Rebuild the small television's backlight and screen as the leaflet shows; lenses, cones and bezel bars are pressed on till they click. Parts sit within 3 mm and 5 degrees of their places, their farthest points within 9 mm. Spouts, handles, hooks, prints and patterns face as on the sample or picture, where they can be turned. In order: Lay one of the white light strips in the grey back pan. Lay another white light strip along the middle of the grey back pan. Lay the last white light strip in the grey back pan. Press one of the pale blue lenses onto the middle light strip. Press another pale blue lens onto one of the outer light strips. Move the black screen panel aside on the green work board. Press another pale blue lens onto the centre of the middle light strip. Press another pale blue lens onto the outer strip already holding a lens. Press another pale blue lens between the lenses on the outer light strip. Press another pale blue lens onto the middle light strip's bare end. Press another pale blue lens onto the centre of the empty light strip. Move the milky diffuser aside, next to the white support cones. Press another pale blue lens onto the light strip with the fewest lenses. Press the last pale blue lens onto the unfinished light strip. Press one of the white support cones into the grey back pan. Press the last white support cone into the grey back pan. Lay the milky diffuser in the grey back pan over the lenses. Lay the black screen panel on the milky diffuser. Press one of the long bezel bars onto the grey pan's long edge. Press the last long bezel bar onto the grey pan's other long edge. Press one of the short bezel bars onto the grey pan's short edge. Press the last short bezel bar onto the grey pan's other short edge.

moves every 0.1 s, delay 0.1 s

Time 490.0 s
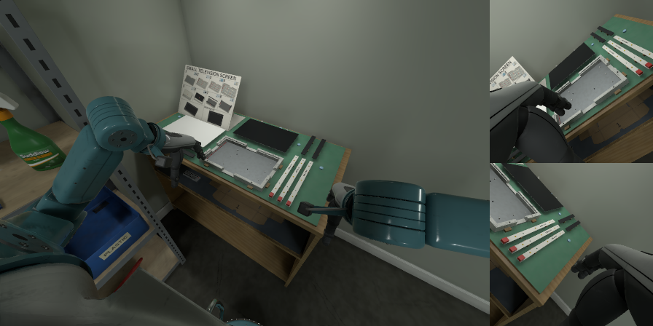C544 R550595307500600500543500590096t515488623i521606624m504606625e609545259 L461587339500600500457500410096t515512623i521394624m504394625e400586296 E525544

hold
Rm500498500
Ri498500500m500481499
Ri496500500m500456485
Ri495500500m501444462
Rm502458456
Ri498500500m502481468
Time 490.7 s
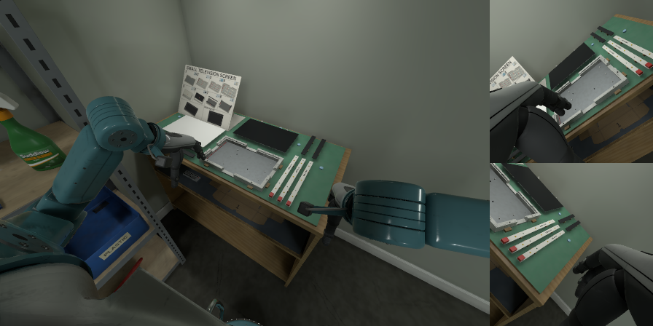C544 R550595307500600500543500590072t515488623i516604624m505545586e609545259 L461587339500600500457500410096t515512623i521394624m504394625e400586296 E525544

hold
Rm501499493
Rm500500495
Lm500502500
Li498500500m500519499
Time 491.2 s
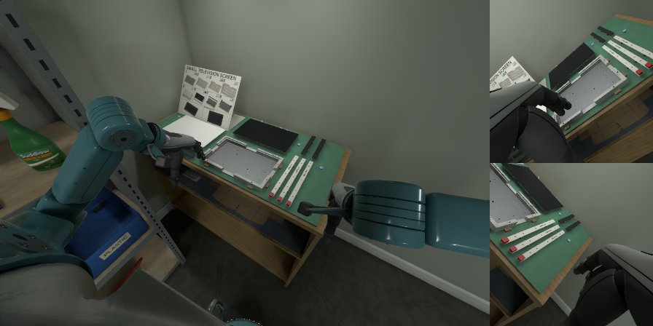C544 R550595307500600500543500590072t515488623i516605624m506544575e609545259 L461587339500600500457500410096t515512623i521394624m504394625e400586296 E525544

Li496500500m500544485
Li495500500m501555462
Lm502542456
Li498500500m502519468
Lm501505486
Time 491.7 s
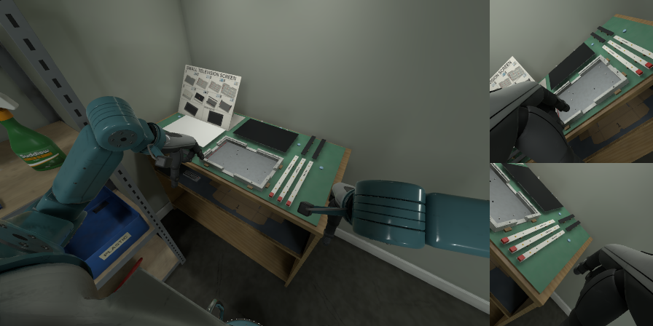C544 R550595307500600500543500590072t515488623i516605624m506544574e609545259 L461587339500600500457500410071t515512623i516396624m506456582e400586296 E525544

Lm500502493
Li499501500m500500495
R501503499500496500500t500506501i499494501 L507505501500504500500t500494501i499506501e496496500
R502507497499490501500t500511501i499489501 L517512503500510500500t500489501i500511501e493493501
R504512494498482502500t500512501i500489501 L529521505501519499500t500488501i500514498e501499502
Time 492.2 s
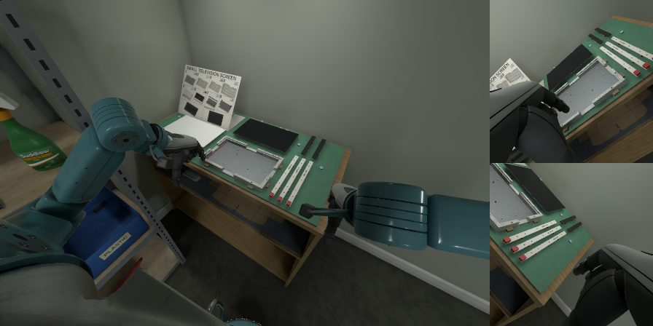C544 R551597306499600499534501594059t515496624i515597625m506544574e611546257 L466591340500600500448500414059t515504624i515404625m506456574e398584297 E525544

R506516491498474502500t500511499i500488495 L541529506501526498500t500489499i500513493
R507519490498469502500t500511494i500487488 L548534507501530498500t500489494i500513486
R507520490498468503500t500513486i501486483 L551535508501532498500t500487486i501512485
R507520490498468503500t500511484i501489487e518501468 L551536508501532498500t500489484i501511490
R507520490498468503500t500509488i501490494e513498474 L551536508501532498500t500491488i501510496
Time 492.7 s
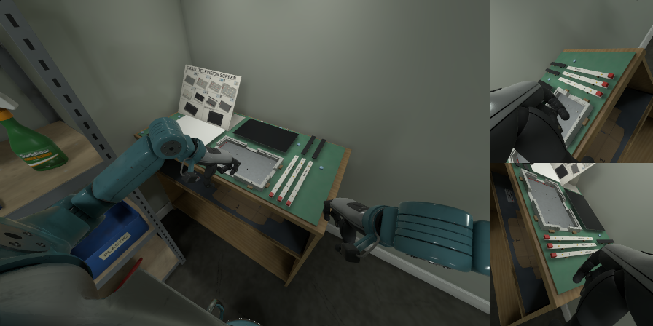C544 R554606301497600494484505599032t516513613i516577609m506544574e622548241 L488607344502600500414502449031t516487613i516424609m506456574e409590301 E525544

R507519490498468503500t501510494i501490499e510497479 L551536508501532498500t501490494i501509499
R507520490497468503500t501510498i501490500e506496487 L550535508501531498500t502490498
R507520490497467502500t502511499i501495500 L543529506501527498500t501491499
R506520490498467502500t500503500i500499499 L532521504501520498500t500496498i501506497m500500499
R506519490498468503500t500502498i501494497m500500498 L518513502501512498500t499504500i500502500m500500501
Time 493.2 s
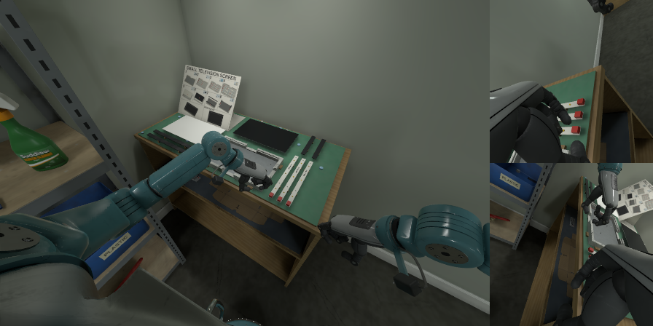C544 R557617295498599488432508573013t517527607i517566608m506543574e624547235 L511623347505600499400504497014t517474606i517433607m506456574e429593309 E525544

R505519490498469503500t500497500i500498500m500500501 L507505501t501500500m500500501
R504516492498473502500t501502500m500500501 Lt501498500m500500501
R503512494499480502500t501503500i500501501m500500501 Lt501496500
R502507496499488501500t501509497i502491496m500500498 Lt500496499i501505498m500500499
Rt500502500i500499500m500501500 Lt500489496i502512494m500500497
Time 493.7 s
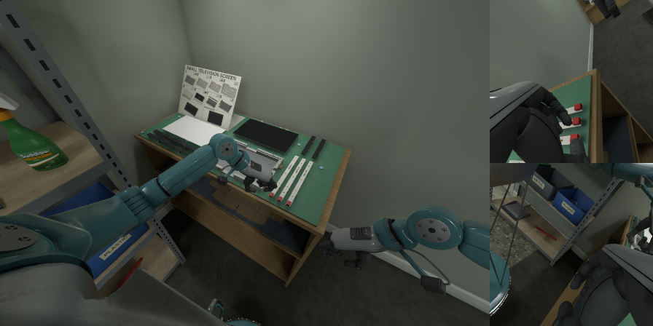C544 R560625291500599485408506538006t518531605i519560606m506543573e623552238 L513625348506600500400506501010t518472606i518436607m506457574e431593310 E525544

Ri500502501m500500501 Lt500498499i501503499m500500499
Ri499505502m500500501 Lt500502501i499496502m500500501
hold
hold
B504504499
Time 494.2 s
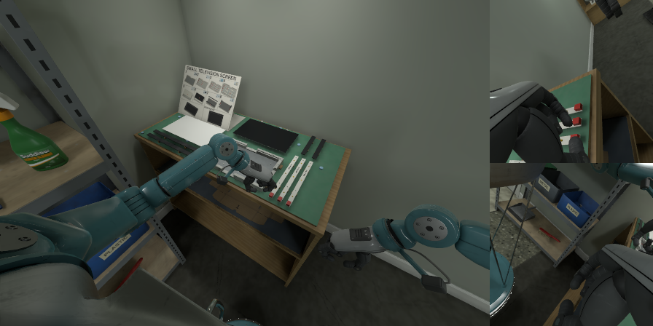C544 R560625291500599484408506538009t517529606i518564608m506543574e623552238 L513625348506600500400506501010t517472606i518435608m506457574e431593310 E525544

Li500499500 B511511497
B518518495
B524524493
B530530492
B535535490
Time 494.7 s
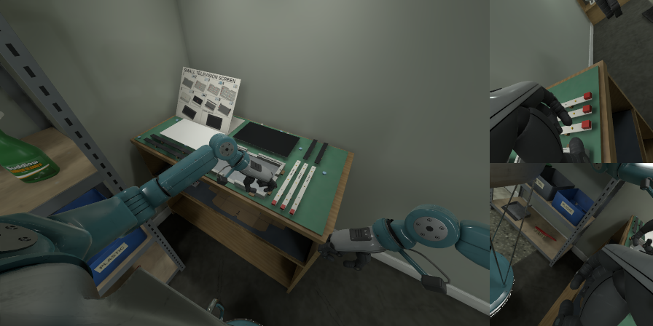C544 R560625292500599485408506538009t517529606i518564608m506543574e622552238 L513624348506600500400506501011t518472606i518434608m506457574e431593310 E525544

L500501501 B540539489
B544542488
B546545488
B547546487
B548547487
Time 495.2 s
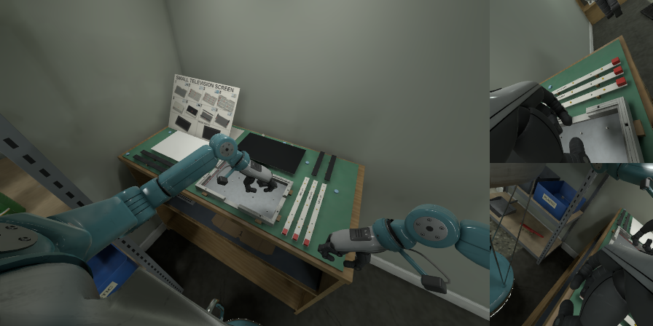C544 R560625291500599485408506538009t517529606i518564608m506543574e623552238 L513625348506600500400506501011t518472606i518434608m506457574e431593310 E525544

B547546487
B546545487
B543542488
B540539489
B535534490
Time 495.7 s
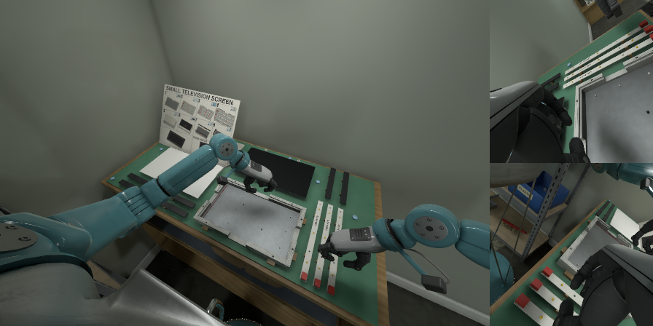C544 R560625291500599484408506538009t517529606i518564608m506543574e623552238 L513625347506600500400506501011t518472606i518434608m506457574e431593309 E525544

B530529492
B524524494
B517518495
B511511496
hold
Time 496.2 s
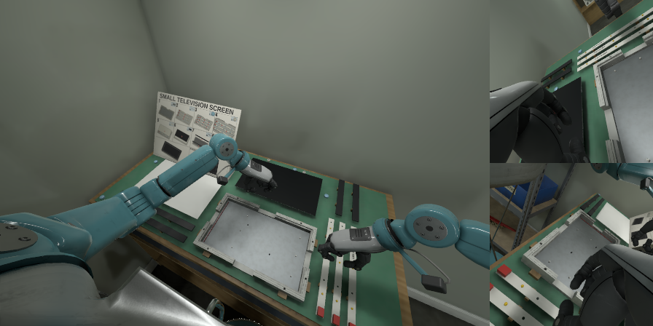C544 R560625291500599484408506538009t517529606i518564608m506543574e623552238 L513625347506600500400506501011t518472606i518434608m506457574e431593309 E525544

hold
hold
hold
hold
hold
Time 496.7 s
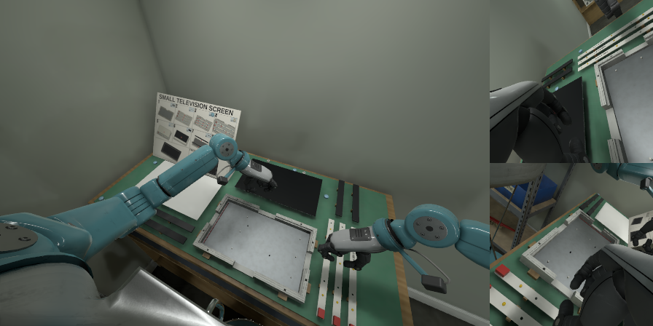C544 R560625291500599484408506538009t517529606i518564608m506543574e623552238 L513625348506600500400506501011t518472606i518434608m506457574e431593309 E525544

hold
R500508502 L492497501500503500500
R500516504 L482494504500507500500
R499525506500499500500 L471491507500511500500
R499529506 L463489508500514500500
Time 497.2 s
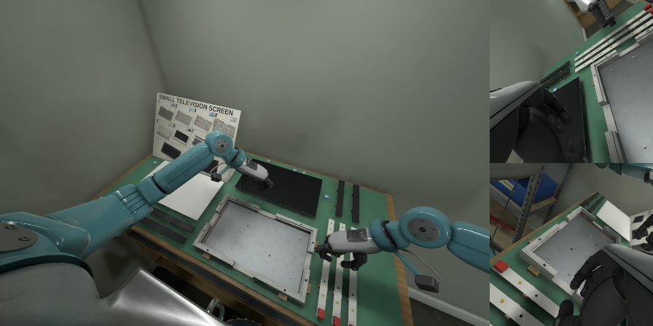C544 R560631293500599484408506538009t517529606i518564608m506543574e621556240 L506622349506600499401506510011t518472606i518434608m506457574e427591311 E525544

R500525505501499500500 L460487508500516500500
R500518504 L462487507500515501500
R500509503 L470490505500512501500
L479494504500508500500
L490497502500504500500
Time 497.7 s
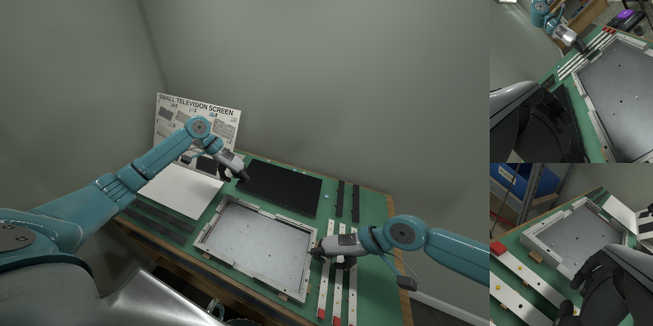C544 R560639295500599485407506537009t517529606i518564608m506543574e619561242 L489617352505600499406506533011t518472606i518434608m506457574e419585313 E525544

L497499501
hold
hold
R500510500
R500518499499499500500
R500517499e495507504
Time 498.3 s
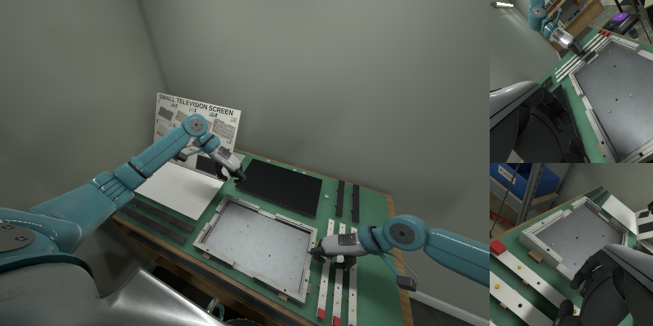C544 R560641295500599485407506537009t517529606i518564608m506543574e618563242 L488617352505600499406505534011t518472606i518434608m506457574e419584313 E525544

R500511500500500500500
hold
hold
hold
Rt500505500i500495500
hold
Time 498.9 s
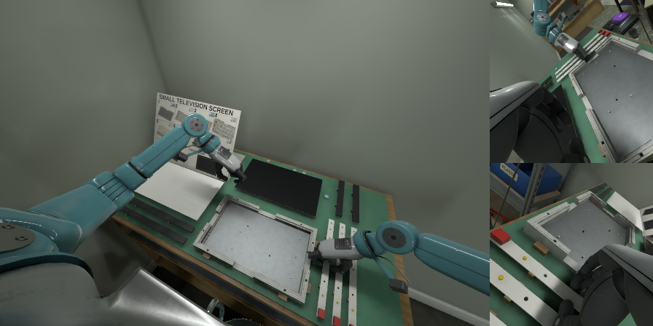C544 R560645295500599485407506537009t517529606i518564608m506543574e617564243 L488617352505600499406505534011t518472606i518434608m506457574e419584313 E525544

Ri500495500
Rt500498500i500499500
Rt500501498i500497498m500500499
Ri501497498m500500497
R500496500t501504498i501496498
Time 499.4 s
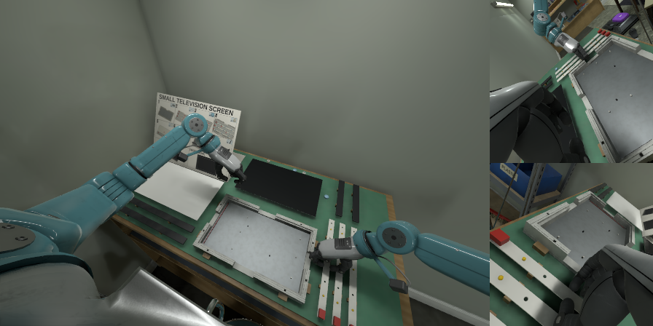C544 R560645295500599485407506537005t517532606i518560607m506543573e617564243 L488617352505600499406505534011t518472606i518434608m506457574e419584313 E525544

R500488500m500500497
R497480503500503500500t500504498i500496498m500500497
R491476508500509500500t500505498i500495498m500500497
R483481514501517500500t500506498i501494498m500500497
R474490519501525500500t500506497m500500497
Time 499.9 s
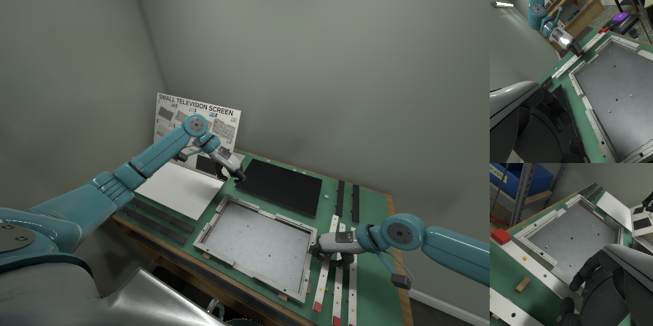C544 R556637298499599485413506549004t518532606i518560608m506543568e618559243 L488617352505600499406505534011t518472606i518434608m506457574e419584313 E525544

R469497522501530500500t500507497i501493497m500500497e491503514
R467500524501531501500t501508496m500500497e487514513
R467500524502531501500e483524512
R467500525502532501500e478530512
R466500526503533501500m500501498e472534513
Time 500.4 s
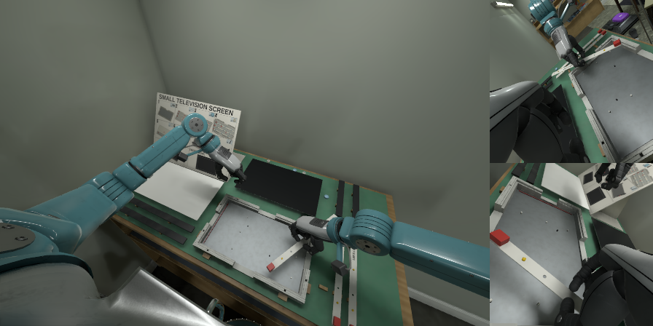C544 R539636310491599490451504587004t518532607i518560608m506543564e610567251 L488617352505600499406505534011t518472606i518434608m506457574e419584313 E525544

R466500526503534501500e465534516
R467500526502534500500
R467500525502534500500
R467500525502533500500
R468501523502532500500
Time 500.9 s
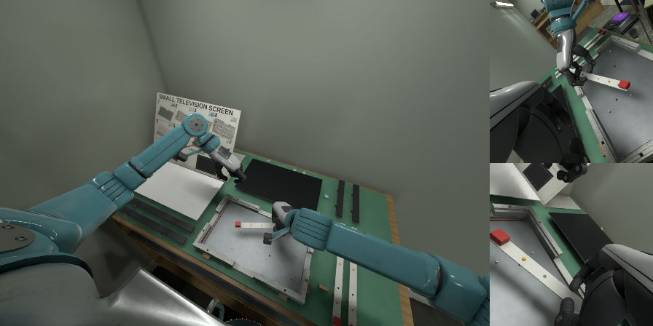C544 R521635324487599501508500600005t518532607i518560608m506544563e588582260 L488617352505600499406505534011t518472606i518434608m506457574e419584313 E525544

R473504519501527500500e449511516
R482511513501518500500
R491517506501510500500
R497520502
R499517500
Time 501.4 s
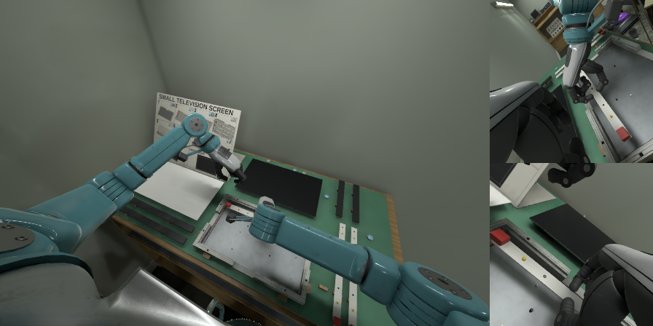C544 R512641330487599506537499593005t518532607i518560608m506544563e570587264 L488617352505600499406505534011t518472606i518434608m506457574e418584313 E525544

hold
hold
hold
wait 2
R500501500502500499500
R500502501503500498500
